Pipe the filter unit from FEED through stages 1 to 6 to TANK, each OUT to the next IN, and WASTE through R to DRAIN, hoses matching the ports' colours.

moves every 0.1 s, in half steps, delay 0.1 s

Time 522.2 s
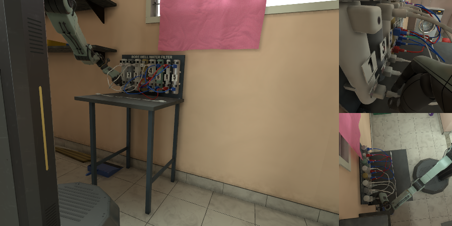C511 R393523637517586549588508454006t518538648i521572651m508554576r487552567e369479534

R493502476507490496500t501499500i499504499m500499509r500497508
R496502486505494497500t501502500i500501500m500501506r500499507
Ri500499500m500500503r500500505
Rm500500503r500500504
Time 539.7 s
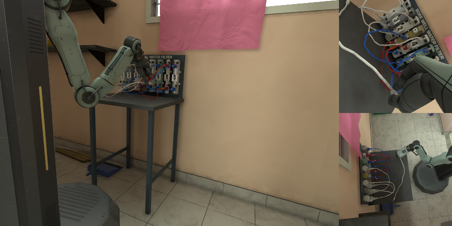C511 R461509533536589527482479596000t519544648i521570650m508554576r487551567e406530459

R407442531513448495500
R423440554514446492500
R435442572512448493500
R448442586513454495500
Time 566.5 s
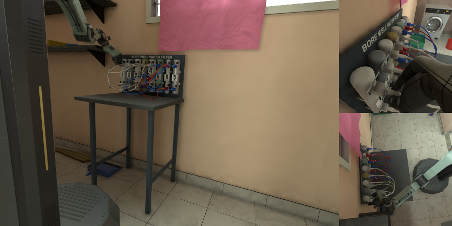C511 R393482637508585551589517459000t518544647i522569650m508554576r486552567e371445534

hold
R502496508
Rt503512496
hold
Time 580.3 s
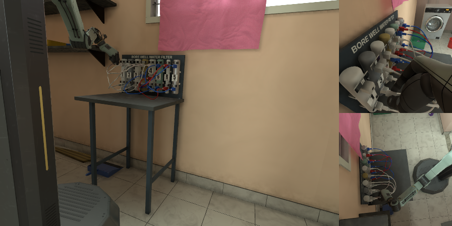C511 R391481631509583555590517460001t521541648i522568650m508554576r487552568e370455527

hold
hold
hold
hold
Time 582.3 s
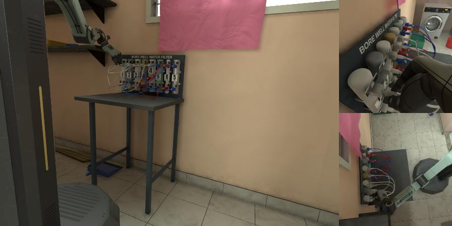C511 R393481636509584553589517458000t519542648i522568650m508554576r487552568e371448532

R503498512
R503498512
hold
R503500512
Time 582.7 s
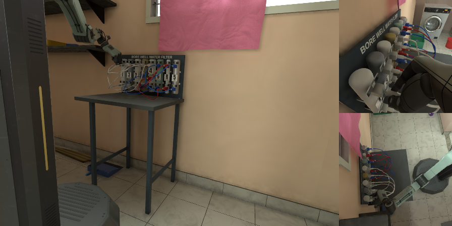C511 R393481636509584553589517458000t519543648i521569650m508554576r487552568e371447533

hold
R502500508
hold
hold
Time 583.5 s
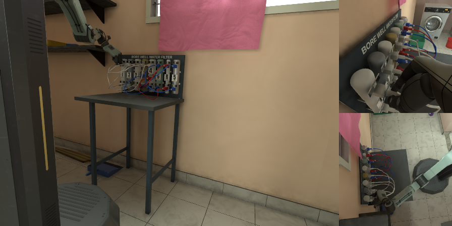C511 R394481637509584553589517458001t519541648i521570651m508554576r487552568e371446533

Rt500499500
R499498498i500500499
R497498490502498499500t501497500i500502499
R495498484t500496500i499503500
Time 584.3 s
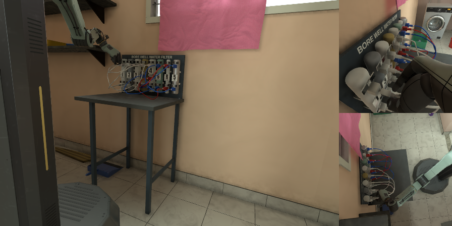C511 R392481633508583556590517461008t520537648i521575650m508552579r487550571e371454528

R500500500m500500506r500499507
Rt500500501m500500504r500498505
Ri500498500m499501505r500498505
R499500498t500503500i500495500
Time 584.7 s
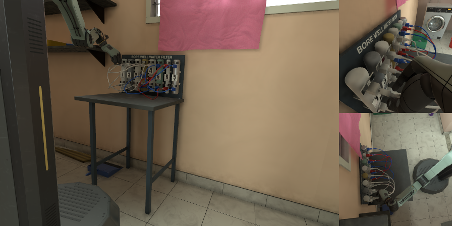C511 R392481633508583556590517461008t519537649i521576650m508552586r487549578e371454528

R497502499t500505500i500495500
Rt500505500i501495500
R501500502t500504500i501495500
Rt500505500i501495500
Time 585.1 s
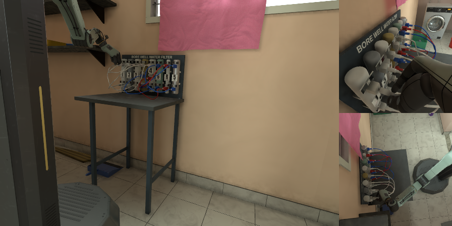C511 R392481633508583556590517461000t520542649i522569650m507553589r487548580e371454528

R501500502t500505500i501495500
R500500504t500501499i500498499
R500498507t501514495i502484494m500499499r500500498
R502498511t503527489i505471488m501500496r500500496
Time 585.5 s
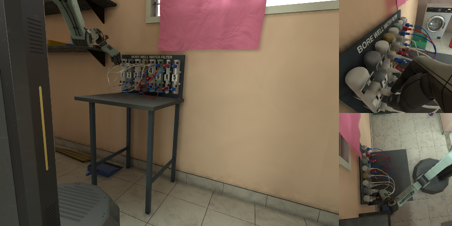C511 R392481633508583555590517461000t519544648i522568650m507553589r487548579e371453529

R502496515t505535485i507464483
R502494520m500500496r500500496
R502494524i507464482m500500496r500500497
R503496529m500500496r500500497
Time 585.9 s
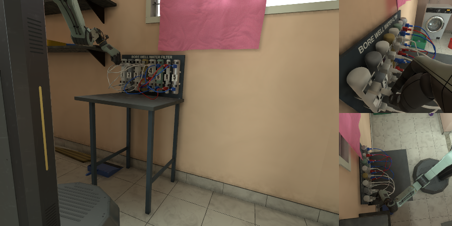C511 R392481634509583555590517460000t518547648i522568651m508553584r487548574e370450530

R503496533m500500496r500501497
R505496532m500500496r500501497
hold
Rt506532485i508462481m500500497r500501497
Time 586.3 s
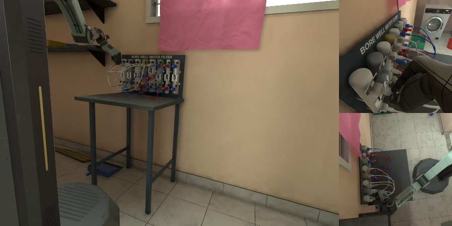C511 R392480635509584554590517459000t518548648i521569651m508553579r487549571e370448532

hold
R500500523m500501498r500501498
R501500513
R500502504r500502499
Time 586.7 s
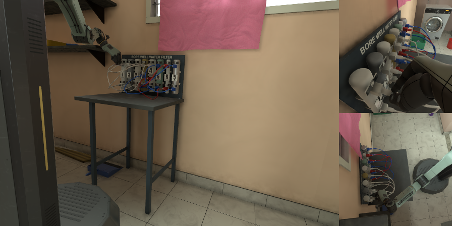C511 R392480635509583555590517459000t518548648i521568651m508554576r487550568e371449531

R502502499
R501502495
R501502495
hold
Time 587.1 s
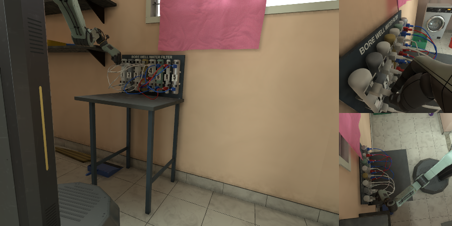C511 R393481635509583556590517460000t518547648i522567651m508554576r487552567e371452529

hold
R500500496t505529487i507467484m500500501r500499501
R499500494t503511495i503486493m500499506r500498505
Rt501490500i499508499m500498511r500499506
R496498493t500483500i498516499m500499507r500497509
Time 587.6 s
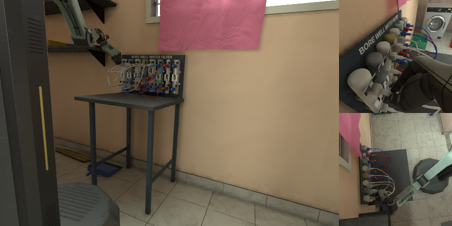C511 R393481634509583556590517461000t519545648i522567650m508553580r487550571e371452529

R496490489t499482501i497518500r500498508
R498480485t500489500i499511500m500500503
R497464474t500497500i499503500m500500503
R494450462502500499500i500499500
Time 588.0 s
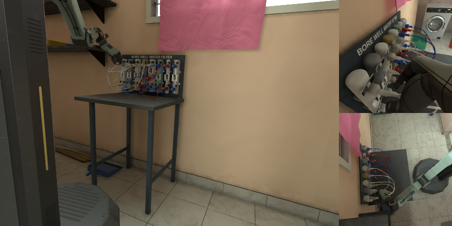C511 R392478631508583556590517461021t519528648i520584650m508552587r487548579e370455527

R487446450505498497500m500500502
R481448439507494496500
R477458432510492494500
R472472428514490492500
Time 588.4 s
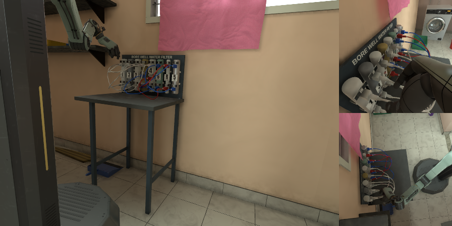C511 R389466620508580560592517465020t519529648i520584650m508552589r487548580e368464520

R468482424516488491500
R461496412517488493500
R454512400518488492500
R455536399518490494500
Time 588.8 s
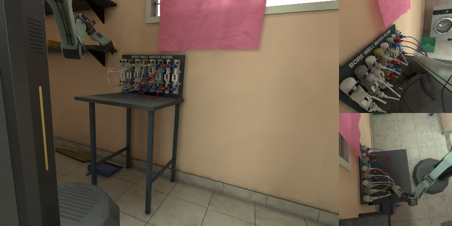C511 R381463602507571570596515475020t519529648i520584650m508552589r487548580e365479502

R458560407514492496500
R471552438508494498500
R489524476
R499506498500500500500
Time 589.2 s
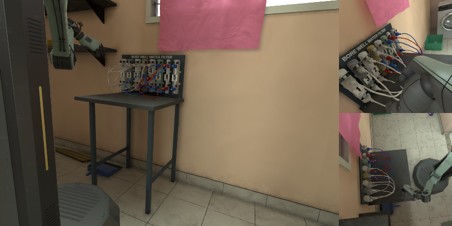C511 R373472586504564576597515482020t519529648i520584650m508552589r487548580e367489484

hold
hold
hold
hold
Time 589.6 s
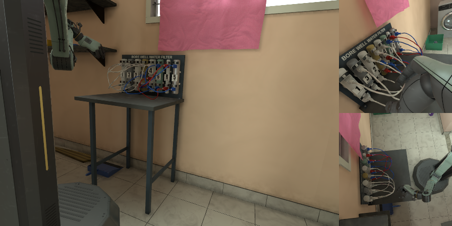C511 R373472586504564576597515482020t519529648i520584650m508552589r487548580e367488485

hold
hold
hold
hold
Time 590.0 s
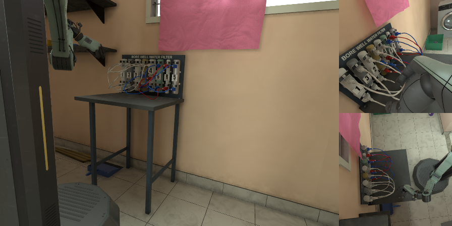C511 R373472586504565576597515482020t519529648i520584650m508552589r487548580e367488485

hold
hold
hold
hold
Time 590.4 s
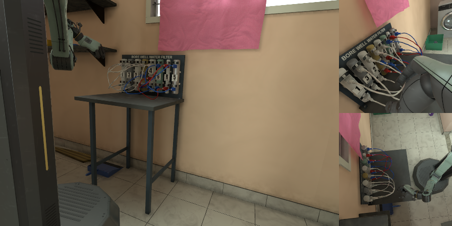C511 R373472586504565576597515482020t519529648i520584650m508552589r487548580e367488485

hold
hold
hold
hold
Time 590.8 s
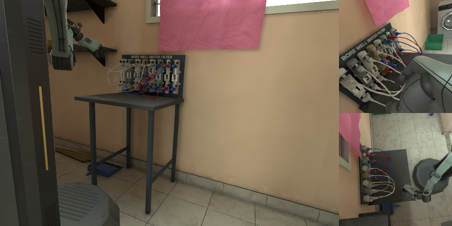C511 R373472586504565576597515482020t519529648i520584650m508552589r487548580e367488485

done
